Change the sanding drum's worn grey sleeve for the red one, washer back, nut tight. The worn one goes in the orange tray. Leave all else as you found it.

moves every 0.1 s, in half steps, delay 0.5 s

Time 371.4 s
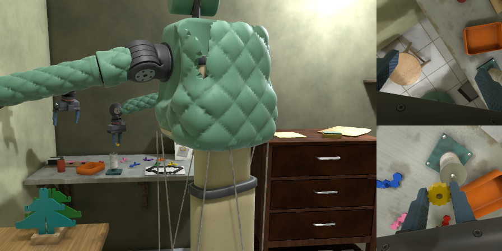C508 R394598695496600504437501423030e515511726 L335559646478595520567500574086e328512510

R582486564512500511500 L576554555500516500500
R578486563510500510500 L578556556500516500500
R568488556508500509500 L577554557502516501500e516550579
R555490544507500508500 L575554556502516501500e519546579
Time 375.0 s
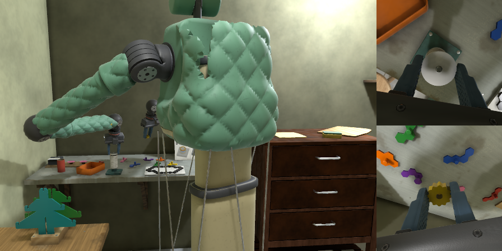C508 R432592727478595521436503423030e564504735 L386609689487595527590500543046e343550558

L484510605502504501500e534498598
L486532589502504501500
L490558567
L494584538
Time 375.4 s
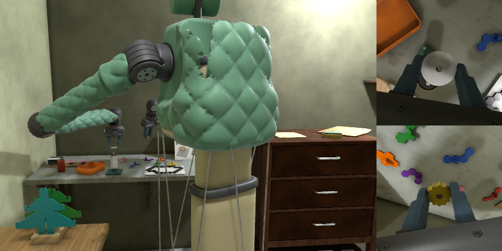C508 R432592727478595521436503423030e564504735 L384602700487595527591500541046e343547566

L496598512
L498600499
L499594494
L501570496
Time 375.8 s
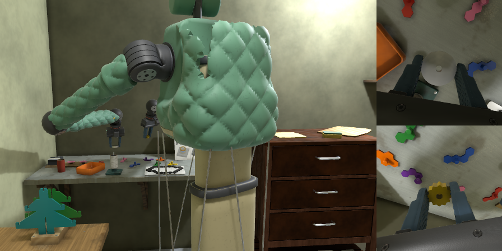C508 R432592727478595521437503423030e564504735 L380608722488596527592500539046e349547583

L501550496
L501532498
L500524497
L502510497
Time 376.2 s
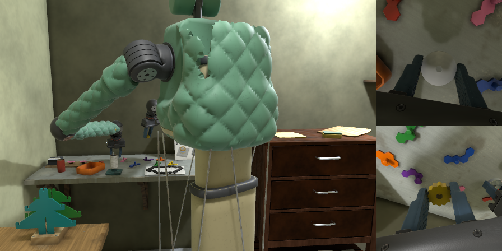C508 R432592727478595521436503423030e564504735 L379628725488596527592500539046e356554588

hold
hold
L500498497
hold
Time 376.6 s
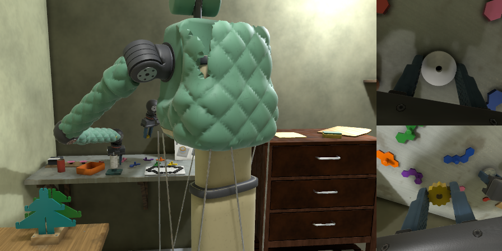C508 R432592727478595521436503423030e564504735 L379639725488595527592500539046e359559588

hold
L500498497
L498498496
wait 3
L500498497500500500523
hold
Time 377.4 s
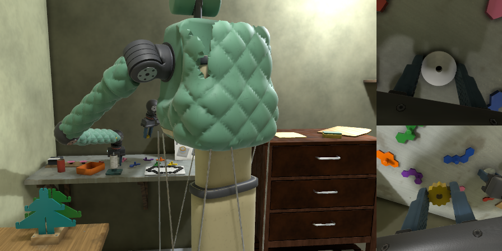C508 R432592727478595521436503423030e564504735 L380640725488595528592500539046e360559588

hold
hold
L503486500
L503466500
L500438500
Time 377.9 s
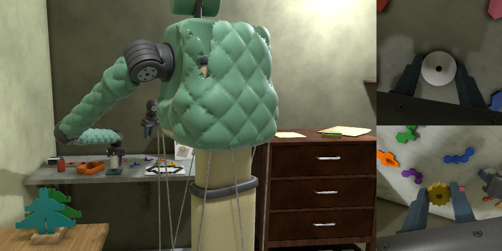C508 R432592727478595521436503423030e564504735 L379640725488595528592500539052e360559588

L500410497
L501396496
L501388496
L506398479
